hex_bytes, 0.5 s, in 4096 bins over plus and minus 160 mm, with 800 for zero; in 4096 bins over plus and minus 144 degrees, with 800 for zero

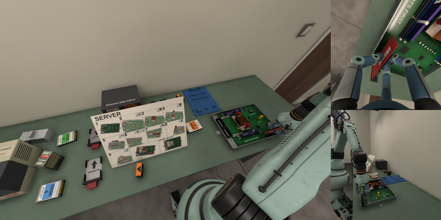R 629 636 353, -1 100 8, -30 -8 95, 5, tips 0 -14 145, 5 6 145, -7 6 143. Base. Camera 695, 0 79 61, 100 0 0

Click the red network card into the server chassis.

800800808800800800E298007C780483E82580A7CD81880D800800800
